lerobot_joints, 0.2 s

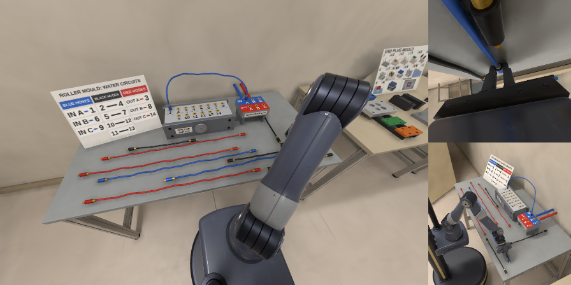R joints 44 43 96 -82 29 -66, 371 -453 816, 3 -71 -70, 100 5 0, 16. Torso joints 404. Base. Head -11 50. Camera 15 138 1425, 62 -13 -77, -20 -98 0
{"j1.pos": 44.2, "j2.pos": 42.9, "j3.pos": 96.3, "j4.pos": -81.9, "j5.pos": 29.3, "j6.pos": -65.9, "grip.pos": 15, "t1.pos": 404.4, "forward.pos": 0.0, "left.pos": 0.0, "turn_left.pos": 0.0, "pan.pos": -11.4, "tilt.pos": 50.5}

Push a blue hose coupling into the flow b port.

{"j1.pos": 44.2, "j2.pos": 43.1, "j3.pos": 96.2, "j4.pos": -81.8, "j5.pos": 29.3, "j6.pos": -66.0, "grip.pos": 0, "t1.pos": 404.0, "forward.pos": 0.0, "left.pos": 0.0, "turn_left.pos": 0.0, "pan.pos": -11.4, "tilt.pos": 50.5}
